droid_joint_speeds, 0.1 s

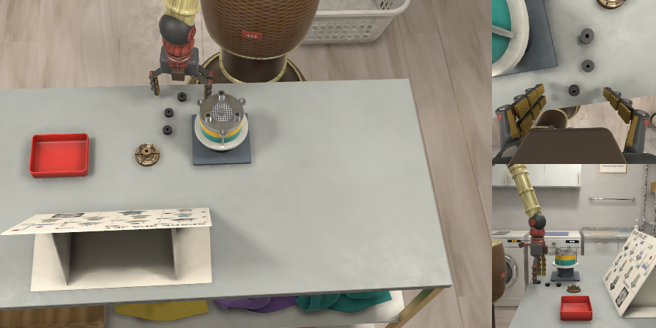R joints 20 12 43 100 0 25 -25, 470 -155 27, 0 0 -100, 9 -100 0, 120. Torso joints 260. Base. Camera 1419 79 1522, -46 -2 -89, -14 99 5

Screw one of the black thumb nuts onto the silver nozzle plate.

[0.00, 0.00, 0.00, 0.00, 0.00, 0.00, 0.00, 0.39, 0.000, 0.000, 0.000, 0.00]
